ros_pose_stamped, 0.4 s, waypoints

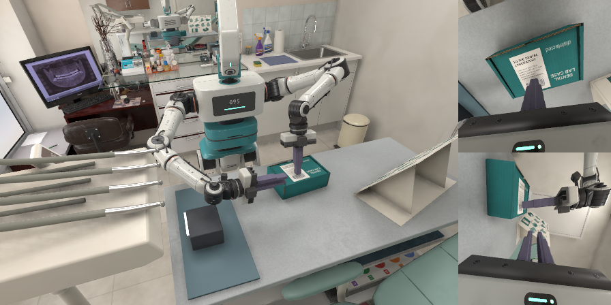R 560 63 152, -10 99 -10, -1 10 99, 13. L 474 175 93, 25 -2 -97, 8 100 0, 0. Base. Camera 1159 -260 742, -80 18 -58, 24 97 -4
right_pose: {position: {x: 0.5600, y: 0.0628, z: 0.1518}, orientation: {x: 0.037, y: -0.742, z: -0.669, w: 0.034}}
right_gripper: {position: 0.0133}
left_pose: {position: {x: 0.4743, y: 0.1749, z: 0.0931}, orientation: {x: 0.038, y: 0.991, z: -0.006, w: 0.128}}
left_gripper: {position: 0.0000}
base: {forward: 0.0000, left: 0.0000, turn_left: 0.000}

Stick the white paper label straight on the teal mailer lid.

right_pose: {position: {x: 0.5596, y: 0.0626, z: 0.1522}, orientation: {x: 0.037, y: -0.742, z: -0.669, w: 0.034}}
left_pose: {position: {x: 0.4769, y: 0.1752, z: 0.0914}, orientation: {x: 0.038, y: 0.991, z: -0.006, w: 0.130}}
left_gripper: {position: 0.0005}
